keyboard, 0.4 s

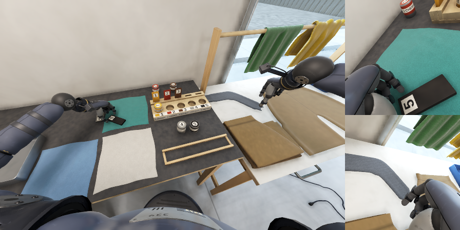R 412 358 399, -1 100 0, 43 0 90, 38, tips 15 10 124, 15 83 126, 6 44 74, -10 40 66, -22 39 60. L -355 508 417, 13 99 -5, -37 0 -93, 31, tips 15 -15 124, 15 -78 126, 6 -43 74, -10 -40 66, -22 -39 59. Base. Head 5 50. Camera 1392, 0 77 64, 100 0 0

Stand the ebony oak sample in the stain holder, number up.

R> x1 L> f8 thumb 2 0 0
